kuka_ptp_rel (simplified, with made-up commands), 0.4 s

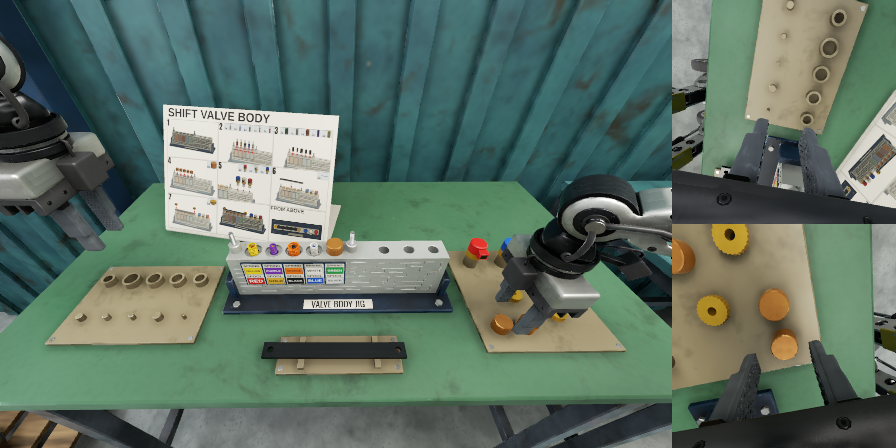R joints 105 84 -116 128 -95 80 -38, 318 -329 61, 0 0 -100, -99 12 0, 47. L joints 119 56 -110 102 -74 91 -54, 436 275 200, 1 0 -100, 99 -12 1, 30. Torso joints 439. Base. Head -8 40. Camera 124 -11 442, 76 -10 -64, -13 -99 0

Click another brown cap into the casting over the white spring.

R: PTP_REL {A1 -3.23, A2 -1.44, A3 -1.57, A4 -0.74, A5 -3.27, A6 -3.43, A7 1.27}
